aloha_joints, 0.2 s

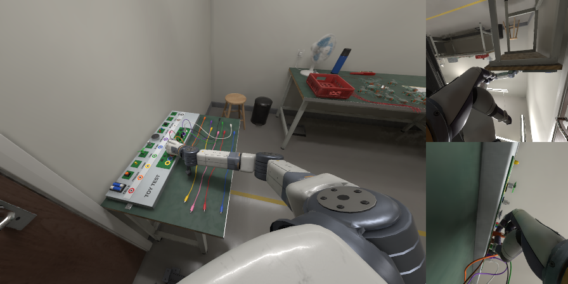R joints 44 29 -66 79 -18 -32 6, 722 -140 792, 81 -39 -44, 45 89 6, 0, tips 15 36 105, 19 56 109, 6 45 62, -10 43 56, -22 42 51. L joints -41 13 11 53 144 -107 56, 92 278 675, 68 -20 70, -24 85 47, 96, tips 15 12 123, 21 -106 124, 4 -106 125, -13 -107 122, -28 -104 102. Torso joints 660. Base. Head -30 44. Camera 119 -40 1375, 62 -35 -70, -50 -87 0
[-0.716, 0.225, 0.197, 0.933, 2.516, -1.860, 0.985, 1.00, 0.015, 0.012, 0.123, 0.021, -0.106, 0.124, 0.004, -0.106, 0.125, -0.013, -0.107, 0.122, -0.028, -0.104, 0.102, 0.772, 0.501, -1.159, 1.379, -0.306, -0.553, 0.102, 0.00, 0.015, 0.036, 0.105, 0.019, 0.056, 0.109, 0.006, 0.045, 0.062, -0.010, 0.043, 0.056, -0.022, 0.042, 0.051, 0.660, 0.000, 0.000, 0.000, -0.519, 0.776]

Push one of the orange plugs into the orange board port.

[-0.719, 0.225, 0.197, 0.938, 2.516, -1.857, 0.987, 1.00, 0.015, 0.012, 0.123, 0.021, -0.106, 0.124, 0.004, -0.106, 0.125, -0.013, -0.107, 0.122, -0.028, -0.104, 0.102, 0.782, 0.506, -1.167, 1.389, -0.285, -0.566, 0.087, 0.00, 0.021, 0.058, 0.091, 0.024, 0.033, 0.090, 0.006, 0.045, 0.062, -0.011, 0.042, 0.056, -0.022, 0.042, 0.052, 0.660, 0.000, 0.000, 0.000, -0.517, 0.776]
